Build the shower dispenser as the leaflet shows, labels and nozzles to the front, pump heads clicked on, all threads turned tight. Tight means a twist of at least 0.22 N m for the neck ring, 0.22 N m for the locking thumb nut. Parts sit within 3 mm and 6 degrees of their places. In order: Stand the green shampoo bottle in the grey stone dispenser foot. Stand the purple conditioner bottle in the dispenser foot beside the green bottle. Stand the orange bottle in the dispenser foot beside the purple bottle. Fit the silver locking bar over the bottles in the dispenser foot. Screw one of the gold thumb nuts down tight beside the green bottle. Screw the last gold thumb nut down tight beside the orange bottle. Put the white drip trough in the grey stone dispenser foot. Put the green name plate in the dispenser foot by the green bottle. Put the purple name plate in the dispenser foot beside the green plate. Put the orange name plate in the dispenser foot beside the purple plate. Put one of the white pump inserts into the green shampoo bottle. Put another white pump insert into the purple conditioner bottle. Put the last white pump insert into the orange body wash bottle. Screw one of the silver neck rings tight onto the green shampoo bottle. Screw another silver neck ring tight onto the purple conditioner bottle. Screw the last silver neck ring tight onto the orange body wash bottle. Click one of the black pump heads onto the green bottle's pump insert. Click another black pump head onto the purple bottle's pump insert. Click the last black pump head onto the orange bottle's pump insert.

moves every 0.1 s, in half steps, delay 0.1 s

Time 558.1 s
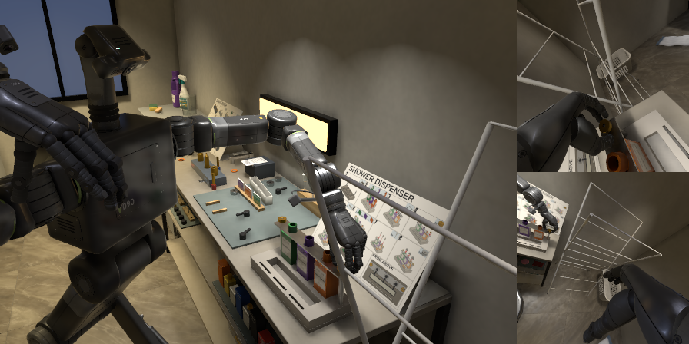C522 R444548352500600500600500500096t515488623i521606624m504606625r487607622l472604602e386565332 L549646452500600501440499580030t515476625i524430625m506431625r490460566l478461559e515586546

L502498500498410498500
L500498498500402498500
L500498498500396500500
L500498498500400500500t500497500i500502500m500502500
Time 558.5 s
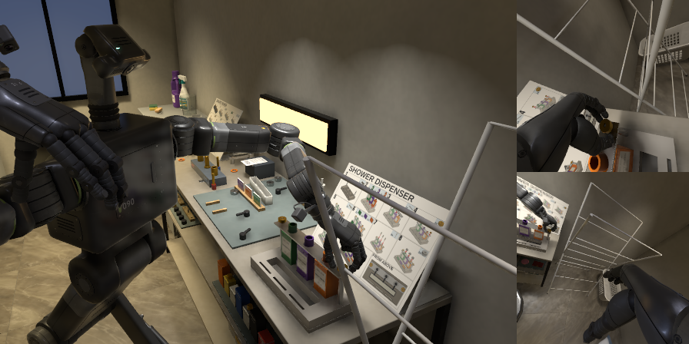C522 R444548352500600500600500500096t515488623i521606624m504606625r487607622l472604602e385565332 L549646451500600499403500522030t515476625i524430625m506431625r490460566l478461559e517593537

L500500500502426500500t500494500i500504500m500505500e516510431
L500500502502458500500i500504500m500505500
L499498504502482502500t500496500i500504500m500505500
L499498504502494502500t500498499i500499500m500501500
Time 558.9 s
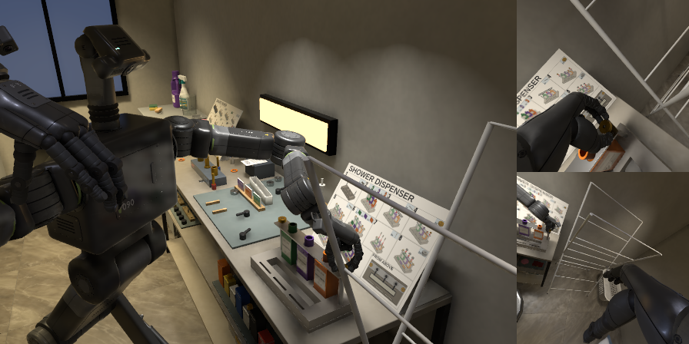C522 R444548352500600500600500500096t515488623i521606624m504606625r487607622l472604602e386565332 L549646451501600500401501485022t515472625i524434625m506435626r490460566l478461559e519594527

Lt501488497i499504499m500505498r500500499l501500499
L498498502500502500500t502479493i499509498m499509496r500500497l501500497
L500498502500520500500t502475491i499511497m499511495
L500498502500544500500t502477492i499509497r500500497l501500497
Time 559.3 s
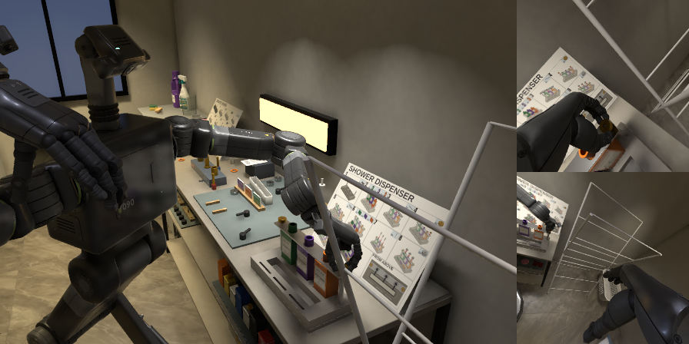C522 R444548352500600500600500500096t515488623i521606624m504606625r487607622l472604602e386565332 L549646451500600501400500490018t515469624i524436625m506436625r490460563l479461557e519594528

L501498504500572500500i499510497r500500497
L500498502500592500500t501479493l500500498e481480576
L500498502500598500500t501480494i499509498m500509497r500500497l500500498
L500498502498600500500t500481494m500508497l500500498
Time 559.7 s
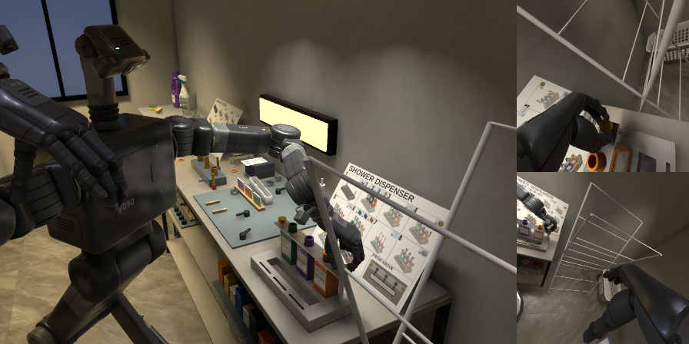C522 R444548352500600500600500500096t515488623i521606624m504606625r487607622l472604602e385565332 L549646451500600501413500549018t516469624i524435625m506437625r491460560l479461554e516591542

L500498502498590500500t500483494i498508497r499500497l500499498e489466537
L498498500498578500500t500485495i498508497m500507497r499499498e498450519
L500498502500574500500t500487496i499507498m500506498l500499499
L500498502500570500500t500485495m500507497r500499499l500499499
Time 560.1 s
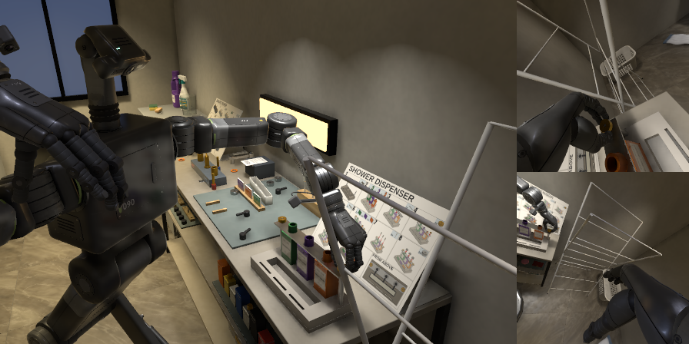C522 R444548352500600500600500500096t515488623i521606624m504606625r487607622l472604602e386565332 L549646452501600501456500590019t516469624i523435625m506437625r490459558l479460552e515583546

L500498500500572500500t500484495i499508498r500499499
L500498500500572500500t499484495r500499499l500499499
L500498500500580500500r500499499
L498498500500586500500e517518447
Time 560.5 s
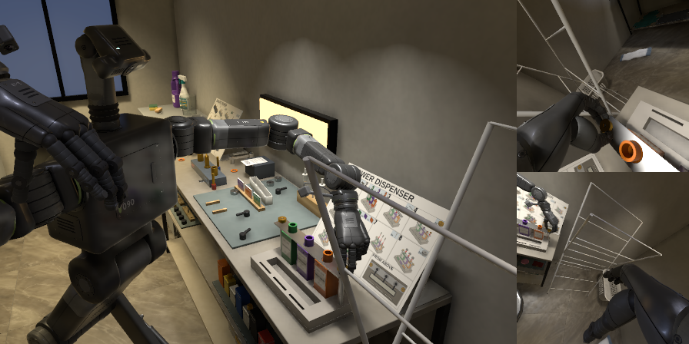C522 R444548352500600500600500500096t515488623i521606624m504606625r487607622l472604602e386565332 L550646452501600501509499600018t516469624i523435625m506437625r490458557l478459551e517587541

L498498500500594500500
L500498500500602500500m500508497r500499499
L498498500500604500500t499484495
L498498500500602500500e515494386
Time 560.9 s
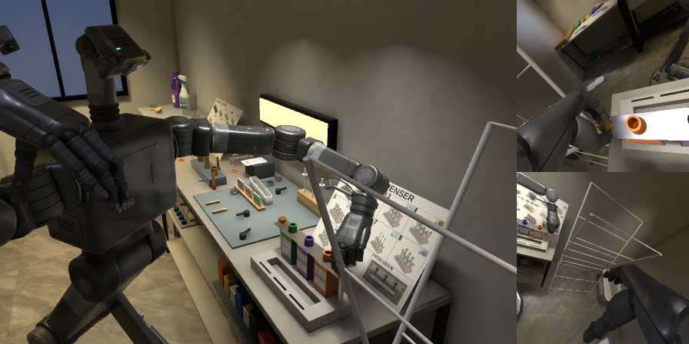C522 R445548352500600500600500500096t515488623i521606624m504606625r487607622l472604602e386565332 L550646451500600499572500569018t516469624i523435625m506437625r490457556l478458551e521590524

L498498500502604500500
L498498502502604500500t499485496m500507498
L498498502502582500500t499493498i500503499m500503499
L498498502503546497500t500500499i500499500m500499500
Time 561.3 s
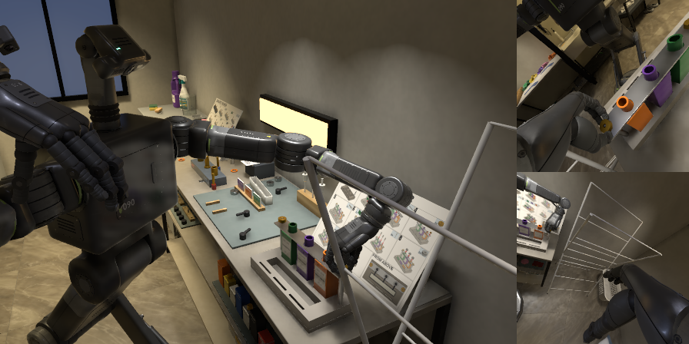C522 R444548351500600500600500500096t515488623i521606624m504606625r487607622l472604602e386565332 L550646451499600499600501506019t515470624i523435625m506437625r490457556l478458551e521589501

L499498504503522497500t500501500
Lt500501500i500498500m500498500
Lt500501500i500497500m500497500
Lt500503500i500496500m500496500
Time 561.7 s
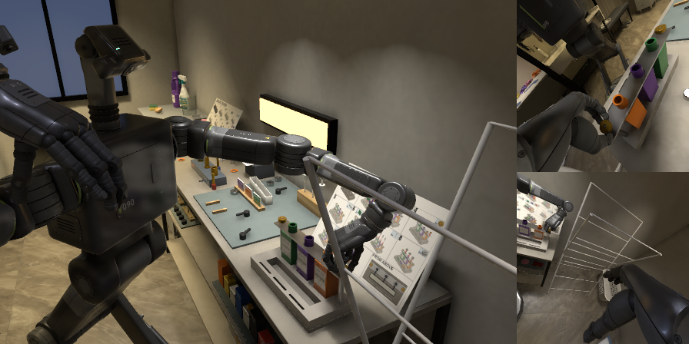C522 R444548352500600500600500500096t515488623i521606624m504606625r487607622l472604602e386565332 L550646451500600500600500497024t515472624i523433625m506434625r490457556l478458551e520588498

Li500498500m500496500
Lt500503500r500501502l500501501
L500498502500492500500r500502506l501503503
L498498502498470500500r500502506l501502505
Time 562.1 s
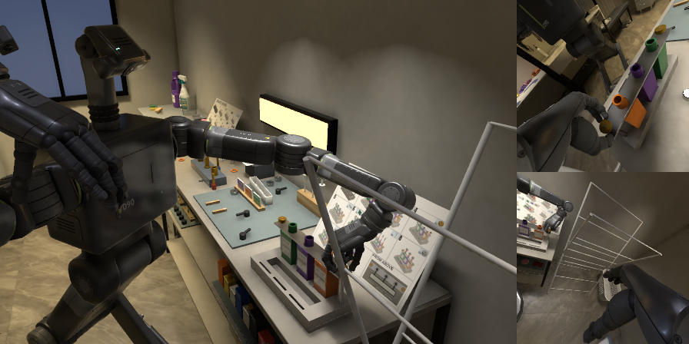C522 R444548352500600500600500500096t515488623i521606624m504606625r487607622l472604602e386565332 L550646451500600501600500499030t515475624i523431625m506431625r490459558l478460552e520588498

L499500504498444498500r500501502e509500561
L501500506500420498500r500501503l500500502
L499498506500402500500r500501503l500500504
L497498505498396500500r500500502l500500503e493506620
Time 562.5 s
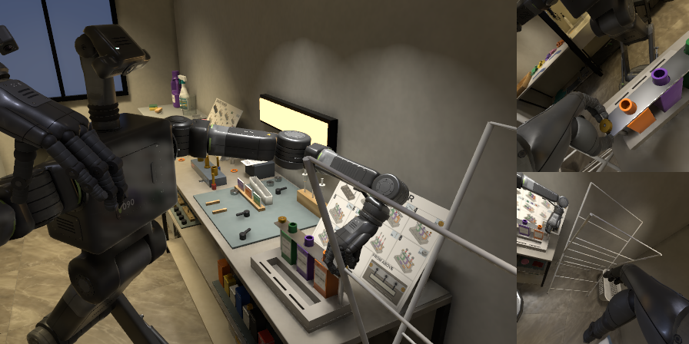C522 R444548352500600500600500500096t515488623i521606624m504606625r487607622l472604602e385565332 L550647451501600501586499550030t515476624i523431625m506431625r490460563l479461557e521589515

L499496504498396498500r500500502
L498496502498394498500l500500501
L498498502496400501500r500500502e477484593
L497498503496410501500
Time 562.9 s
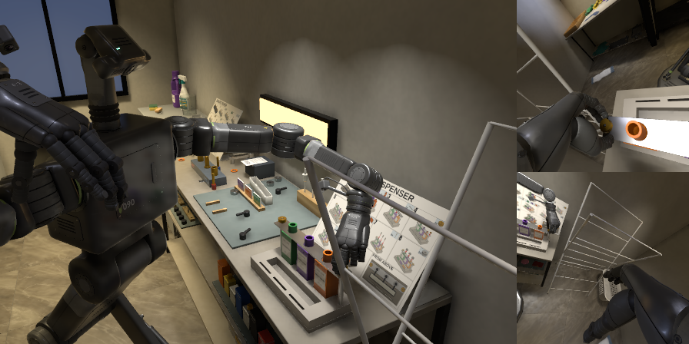C522 R444548352500600500600500500096t515488623i521606624m504606625r487607622l472604602e386565332 L550646452501600501529499596030t515476624i523431625m506431625r490460565l478461559e518588537

L496498501498416498500
L496498501498422498500
L498498500498428500500
L498498500498430500500e493494516
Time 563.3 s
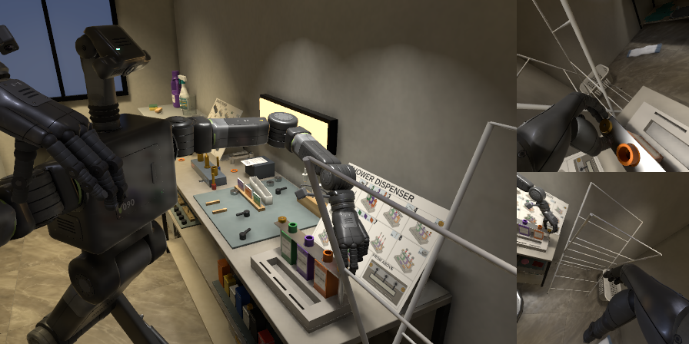C522 R444548352500600500600500500096t515488623i521606624m504606625r487607622l472604602e386565332 L549646452501600501472500596030t515476624i523431625m506431625r490460566l478461559e515583546

L496500499500426500500e497524503
L498498500500420500500e497552495
L502498500498414498500e502554479
L502498502500406498500
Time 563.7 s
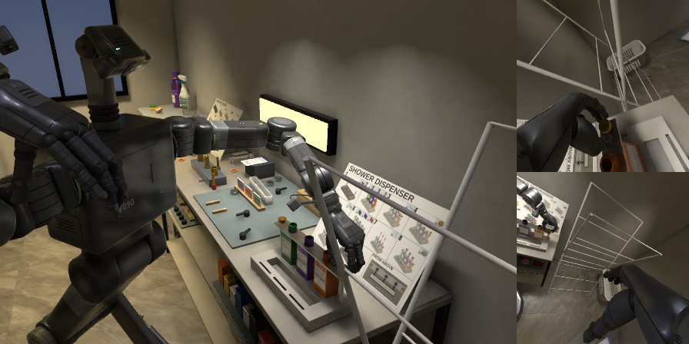C522 R444548352500600500600500500096t515488623i521606624m504606625r487607622l472604602e386565332 L549646451500600500424500565030t515476624i523431625m506431625r490460566l478461559e515591545

L500498500500400500500
L500498498500396500500
L500500500500406500500t500496500i500503500m500504500
L498500500502434500500t500495500i500504500m500505500e513510438
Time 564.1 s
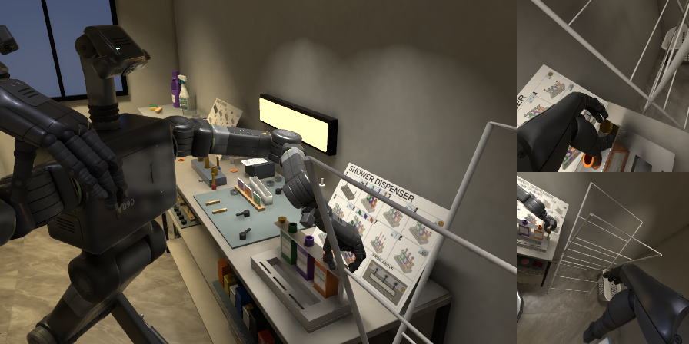C522 R444548352500600500600500500096t515488623i521606624m504606625r487607622l472604602e386565332 L549646451501600499400501499029t515475624i523431625m506431625r490460566l478461559e518596531

L498500502502466500500t500495500i500504500m500505500
L499498504502486502500t500496500i500504500m500504500
Lt500498499i501500500m500501499
Lt501484495i499506498m500507497r500499498l501500499
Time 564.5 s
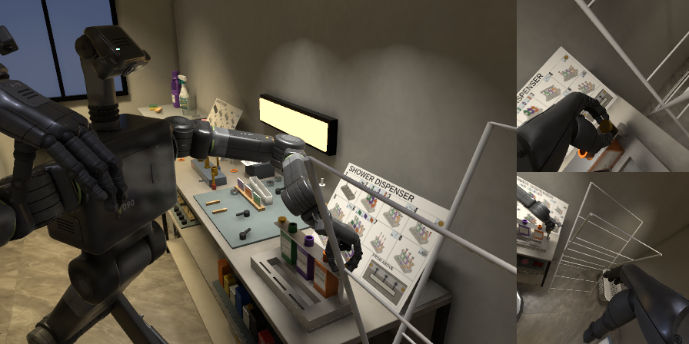C522 R444548352500600500600500500096t515488623i521606624m504606625r487607622l472604602e386565332 L549646451500600500401500483022t515472625i524435625m506435626r490460566l478461559e519596526

L500498502500508500500t503473490i498512496m500512494r500500497l501500497
L500498502500528500500t503472489i498513496m500514494
L500498502500552500500t503472489i498513496r500500497l501500497
L500498502500578500500t503473490m499512495r500500497
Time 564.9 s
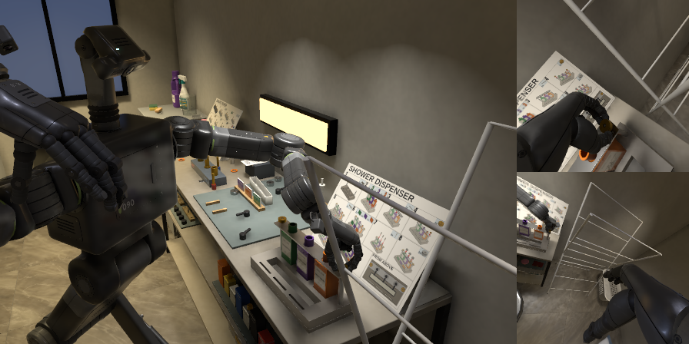C522 R444548352500600500600500500096t515488623i521606624m504606625r487607622l472604602e386565332 L549646451500600501400500503018t515469624i523436625m507437624r491460563l479461556e518596531

L500498502500596500500t502478493i499510497m499509497r500500497l500500498e481476576
L500498502500600500500t501483495i499508498m500507498r500500497l500500498
L498498502498598500500t500482494i499509497l500500498e483474553
L498500500498588500500r499499497l500499498e491462535
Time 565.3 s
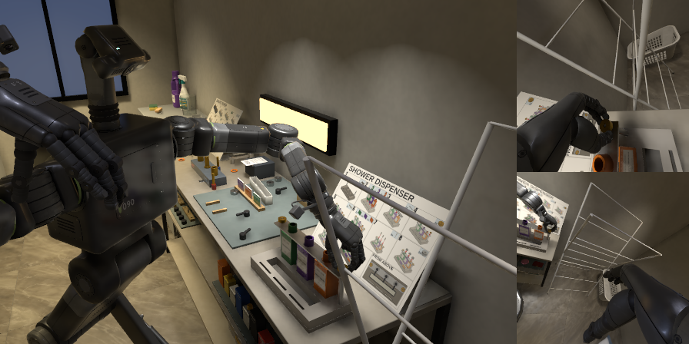C522 R444548352500600500600500500096t515488623i521606624m504606625r487607622l472604602e386565332 L549646452500600501426499567018t516469624i523435625m506437625r491460559l479461554e515591545

L498500500498578500500t500483494e501454512
L498498500500572500500t500484495i499509498l500499499
L500498500500572500500t500486496i499507498m500506497r500499499l500499499
L500498500498572500500t499489497i499506499m500505498
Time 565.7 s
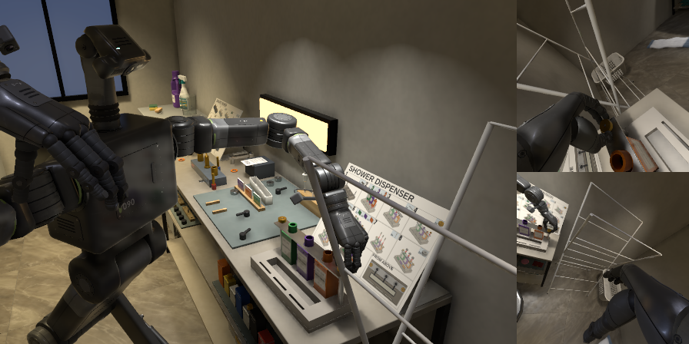C522 R444548352500600500600500500096t515488623i521606624m504606625r487607622l472604602e386565332 L549646451501600501472500596019t516470624i523435625m506437625r490459557l478459552e515585546

L498498502500574500500t499487496i499506498r500498499l500499499
L498498502500582500500
L498498500500590500500t499489497
L500498500500598500500t500488496e522512420
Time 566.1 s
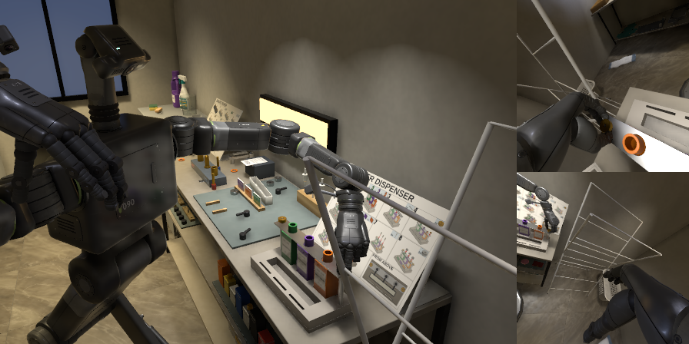C522 R444548352500600500600500500096t515488623i521606624m504606625r487607622l472604602e386565332 L550646451501600500530500595019t515470624i523435625m506436625r490458556l478458551e518590537

L498498500500602500500t500487496i499507498m499506497
L498498500500604500500
L498498500502604500500t500483495i499509498m500508497
L498498500502604498500t501480493i499510497m500509497e506486382
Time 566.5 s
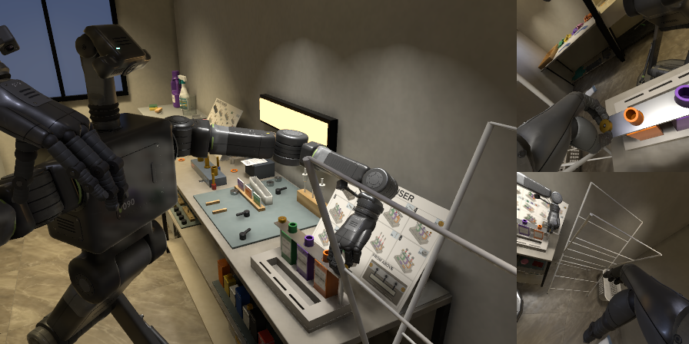C522 R445548352500600500600500500096t515488623i521606624m504606625r487607622l472604602e385565332 L550646451500600499587500549018t515470624i523435625m506437624r490458556l478458551e521591515

L498498502502598500500t500483495i499508498m500507498
L498498502502570500500t500494498i500502499m500502499
L498498502502540500500t500501500i500499500m500499500
L499498504502516498500i500498500m500498500
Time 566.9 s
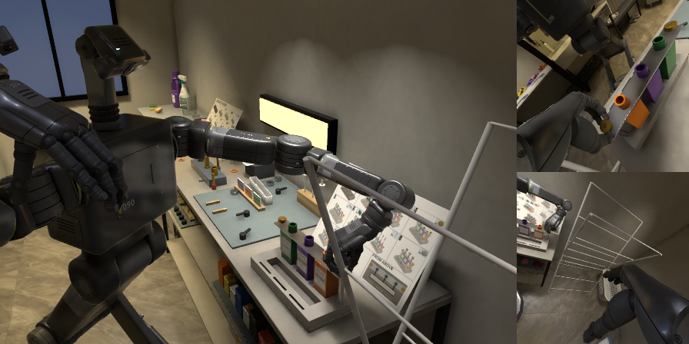C522 R444548351500600500600500500096t515488623i521606624m504606625r487607622l472604602e386565332 L549646451499600499600501499020t516471624i524435625m506437625r490458556l478458551e521589499

Lt499501500i500498500m500497500
Lt500502500i500497500m500497500
Lt500502500m500497500
Li499500500
L500498502500488500500t500502500i500500501m500498500r500500503l500501503
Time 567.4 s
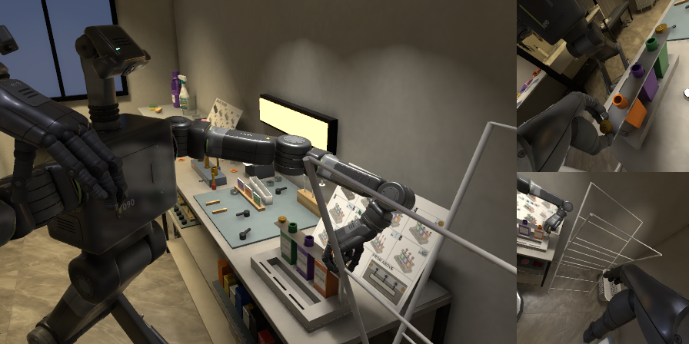C522 R444548352500600500600500500096t515488623i521606624m504606625r487607622l472604602e386565332 L549646451500600500600500497026t515473624i523431625m506433625r490458556l478458551e520589498

L500498502500466500500t500502500i500499500m500498500r500501504
L499500504500440500500t500502500r500503504l501502506e507502562
L499500506500416498500r500501505
L499498506498400498500r500501505l500500503
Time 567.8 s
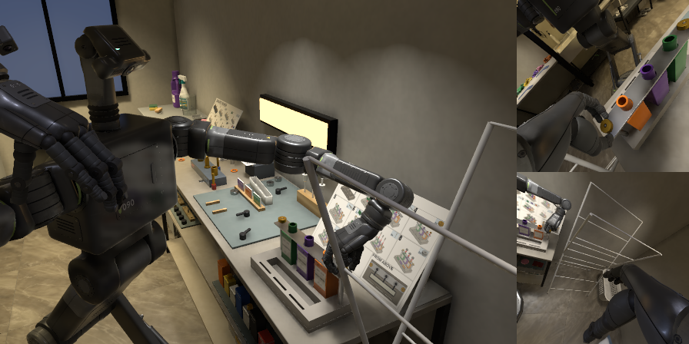C522 R444548351500600500600500500096t515488623i521606624m504606625r487607622l472604602e386565332 L550647451500600501596499528030t515475624i523431625m506431625r490460561l478460556e522589511

L499496504498396500500r500500504l500500502
L499496504498396500500e483498612
L497498503498396498500
L497496503496402499500r500500501l501500501
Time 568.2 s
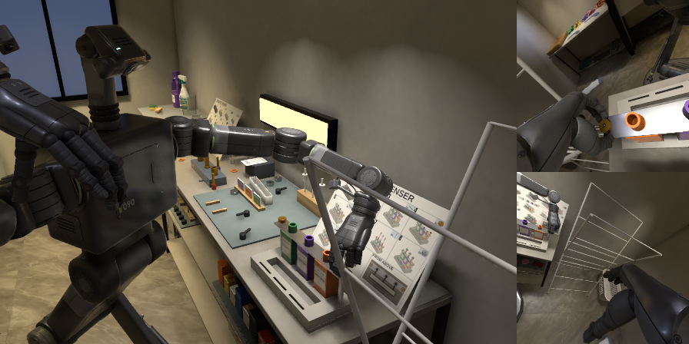C522 R444548352500600500600500500096t515488623i521606624m504606625r487607622l472604602e385565332 L550647452501600501550498587030t515476624i523431625m506431625r490460565l478461559e519590534

L496498501496410499500
L498498500498418498500e486474548
L498498500498426500500
L498496500498428500500
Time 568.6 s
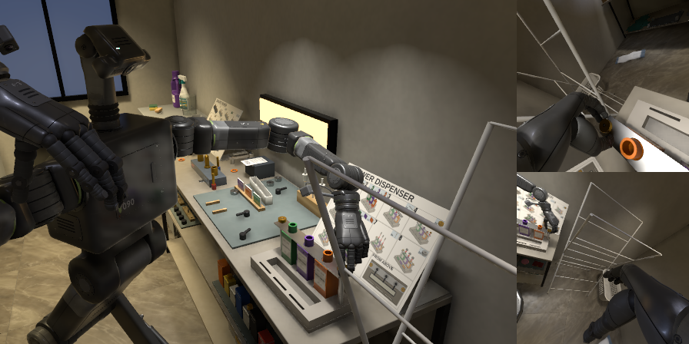C522 R444548352500600500600500500096t515488623i521606624m504606625r487607622l472604602e386565332 L549647452501600501487499599030t515476624i523431625m506431625r490460566l479461559e515585545

L496498501498430500500e494502511
L496500499500426500500e495534503
L500500500500420500500e496554493
L502498500500412498500
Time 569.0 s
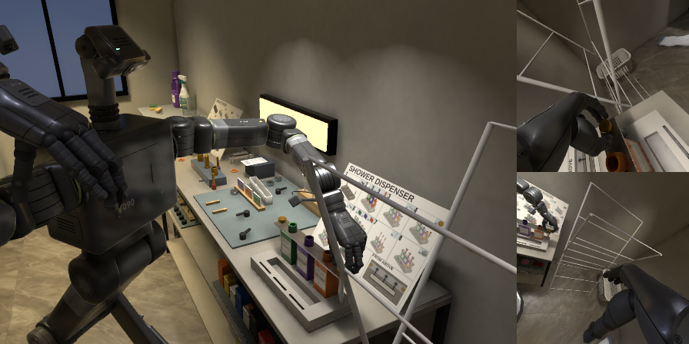C522 R444548352500600500600500500096t515488623i521606624m504606625r487607622l472604602e386565332 L549647451500600501439500579030t515476624i523431625m506431625r490460566l479461559e514590546

L500498500500402498500
L500496500500396500500
L500498500500396500500e521518418
L500500500500412500500t500496500i500503500m500504500e520504422
